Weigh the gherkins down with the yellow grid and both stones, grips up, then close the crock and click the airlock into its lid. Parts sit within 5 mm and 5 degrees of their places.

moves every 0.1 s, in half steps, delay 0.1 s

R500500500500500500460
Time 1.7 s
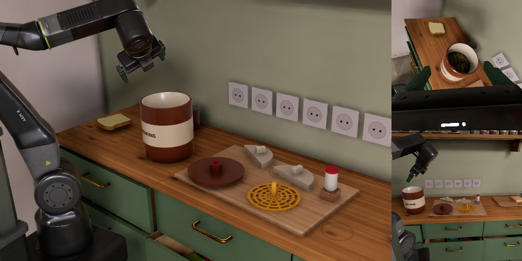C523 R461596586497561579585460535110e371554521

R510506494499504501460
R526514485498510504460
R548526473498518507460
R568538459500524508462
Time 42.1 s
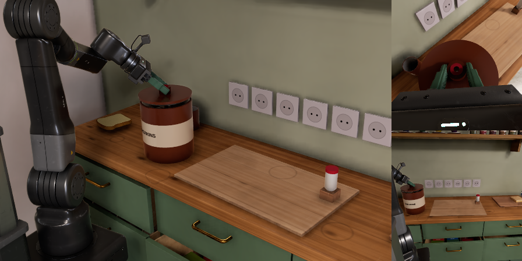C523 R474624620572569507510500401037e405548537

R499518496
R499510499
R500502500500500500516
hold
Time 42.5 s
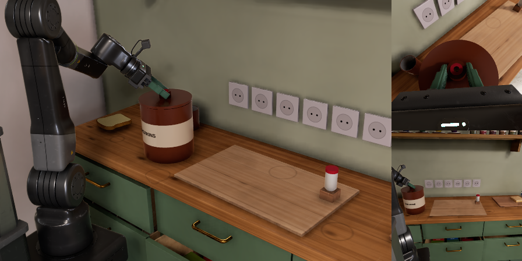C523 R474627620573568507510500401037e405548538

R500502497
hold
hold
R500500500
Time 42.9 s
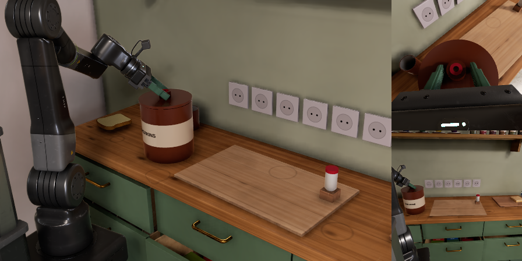C523 R474628620572569507510500401053e405548538

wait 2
R500478500
R503456497
R510444491
R522446480500502497509
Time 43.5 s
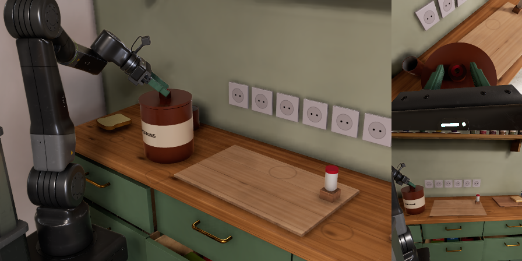C523 R475624620572569508510500401053e405548536

R543466464500506497500
R561490451500510497500
R576508441500512497500
R583516434500512497500
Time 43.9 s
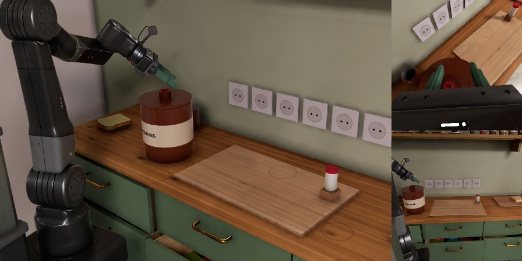C523 R483616613573568505506500400053e404548532

R585520430500512497500
R585522430499512496500
R586520431499512496500
R586520431500512497500
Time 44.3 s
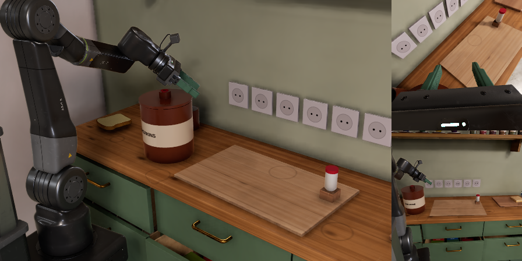C523 R501620599575566498498500400062e405548534

R586522431500512497500
R585522433499512496500
R585524433497512497500
R583524431499512499500
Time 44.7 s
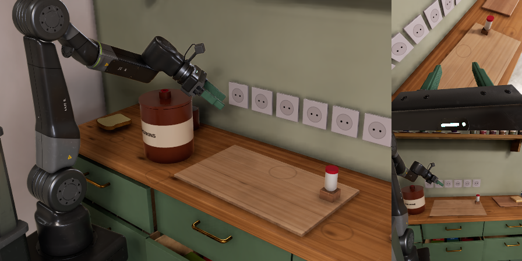C523 R519625585576565492489500401062e411549538

R585524430500512497500
R585526433500512497500
R585526433500512497500
R583526434499512499500
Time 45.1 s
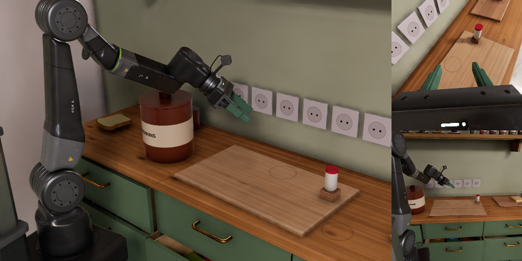C523 R538630570575564485480500402062e422550543

R582526432499512499500
R583528434500512497500
R582528432500512497500
R583528434499512499500
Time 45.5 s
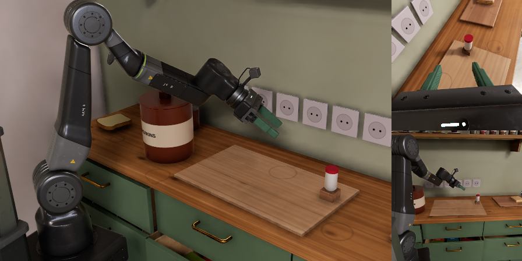C523 R556636556574564478472500404062e437554545

R580530439499510499500
R575536446499508499500
R566538457500506497500
R557540468500504497500
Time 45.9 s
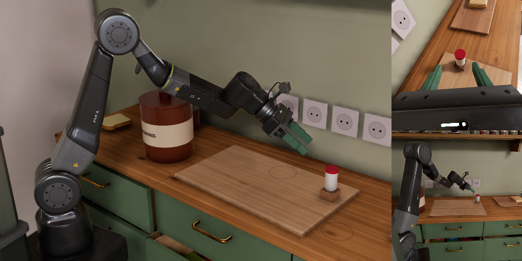C523 R573643542572563473465500406062e453561545

R541532480
R525524486
R509510495
R501502499
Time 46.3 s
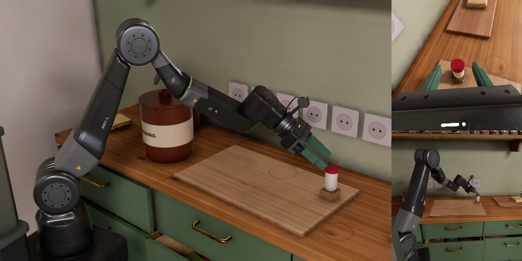C523 R583651537573563471463500407062e463567544

hold
hold
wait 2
R496494501
hold
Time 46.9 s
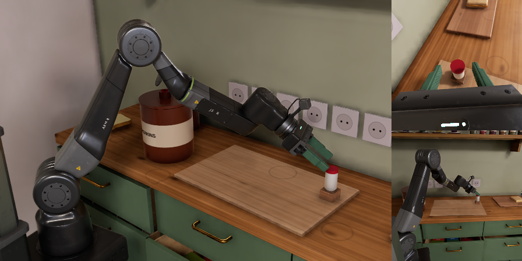C523 R583651537573562471463500407062e464567544

hold
hold
R506512495
R513524491
R521536487
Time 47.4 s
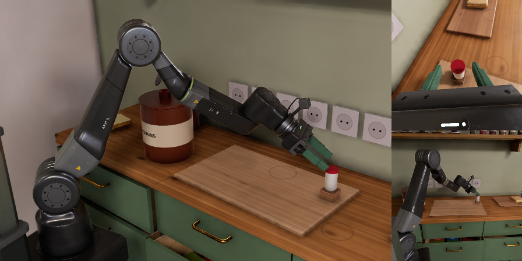C523 R584652537573562471463500407062e464568544

R523542487
R518544490
R509538495
R503528497500500500500
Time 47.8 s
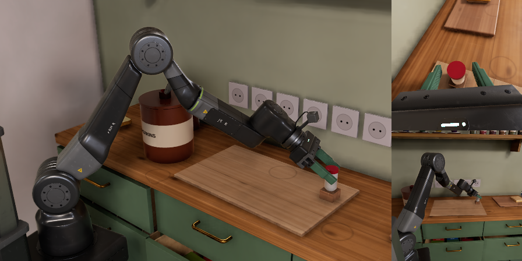C523 R589661535573563471463500407062e471573543

R501520499500500500460
R499512499500500500460
R497506500500500500460
hold
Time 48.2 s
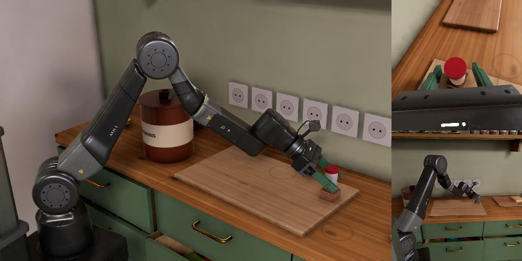C523 R590666534572563471463500407062e474575543

R497498500500500500460
R497496500500500500469
hold
hold
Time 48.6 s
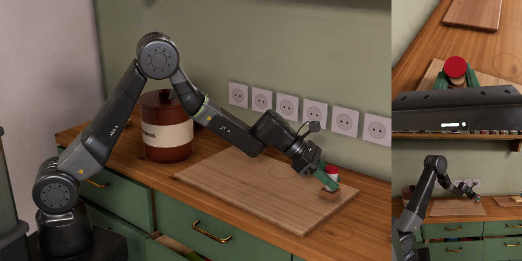C523 R589666534572563471463500407030e475575543

R497498500
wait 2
R497476500
R496452501
R487424506500498500500
R476410516500496500500
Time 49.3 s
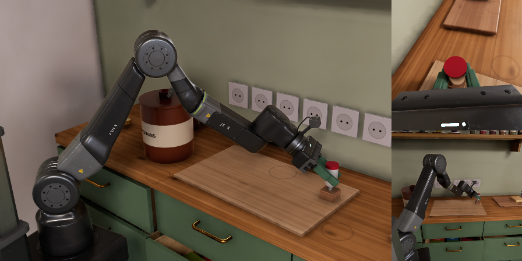C523 R589662534572563471463500407030e472573543

R453416534500490500500
R433434551500486500500
R420450558500482500500
R417458563500480500500
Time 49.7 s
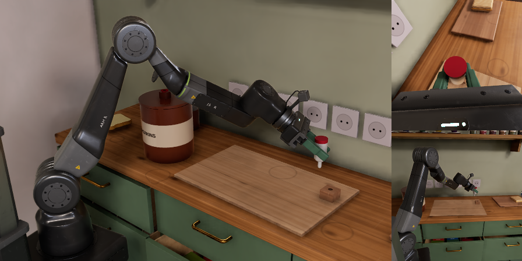C523 R581645541574563476469500405030e458564545

R414462566500480500500
R413462567500482500500
R411462566500482500500
R411462566500480500500
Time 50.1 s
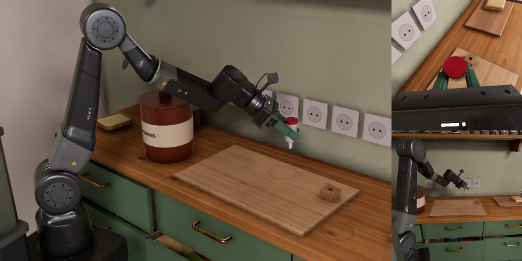C523 R563637555577562487483500401030e441556544

R414462566501480501500
R414462566501480501500
R413462567500482500500
R413462567500482500500
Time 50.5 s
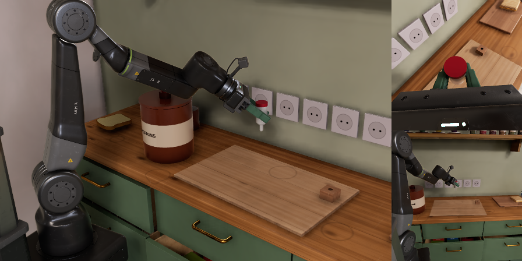C523 R545629569578562498497500400030e423551542

R413462567501480501500
R414462566501480501500
R413462567500480500500
R414462569500480500500
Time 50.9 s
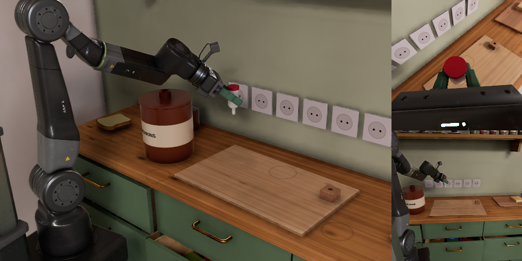C523 R526621583578562509511500401030e409548536

R414464569500480500500
R413466567501480501500
R411468569501480501500
R411472569500480500500
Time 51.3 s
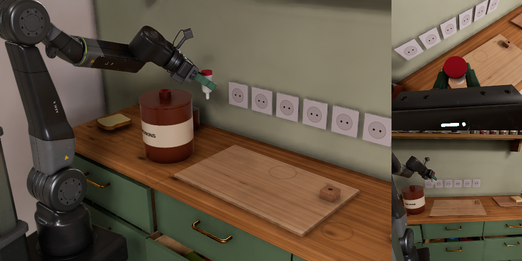C523 R508613597576562520525500403030e400549527

R411480571500480500500
R411488571501480501500
R415500567500480503500
R426510558499482501500
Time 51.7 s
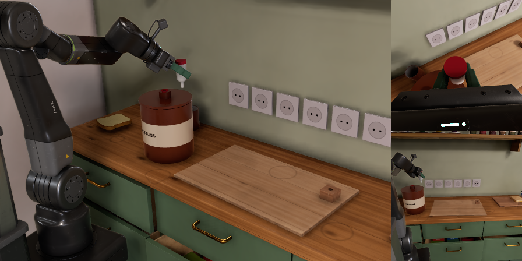C523 R489608612572562530539500408030e398549520

R445512544500488500500
R466510528501492501500
R484506515
hold
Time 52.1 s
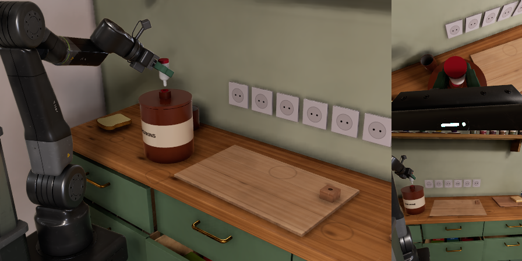C523 R476610621569563537548500412030e400549520

hold
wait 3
R503502500
hold
hold
